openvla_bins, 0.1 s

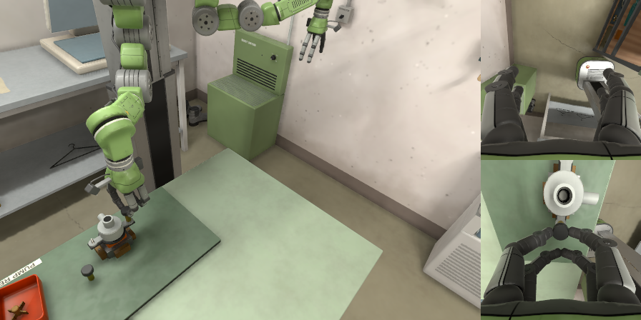R -290 120 779, -8 75 66, -79 -45 41, 20, tips 19 -18 146, 18 18 146, -18 6 142, -18 -6 141. L 308 -461 1267, -8 75 65, -52 53 -67, 126, tips 18 74 147, 18 -74 147, -18 -74 147, -18 74 147. Base. Camera 745, 8 -75 -65

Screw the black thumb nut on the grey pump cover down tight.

129 130 126 125 162 158 10 128 128 128 128 128 128 128 128 128 128 128 128 128 128 128 128 128 128 255 128 128 128 128 128 128 128 128 128 128 128 128 128 128 128
